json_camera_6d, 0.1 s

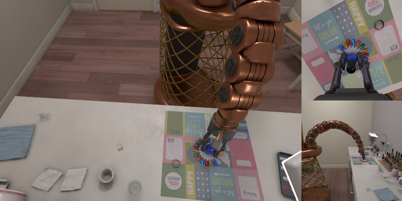R 197 160 597, -12 77 62, -88 -37 30, 31. Camera 614, -3 -58 -82
{"arm": {"position": [0.197, 0.160, 0.597], "rotation": [-0.463, 0.511, -0.724, -0.878, -0.373, 0.299], "gripper": 0.031}}

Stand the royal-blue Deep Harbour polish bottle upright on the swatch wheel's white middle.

{"arm": {"position": [0.197, 0.161, 0.598], "rotation": [-0.463, 0.511, -0.724, -0.878, -0.373, 0.298], "gripper": 0.058}}
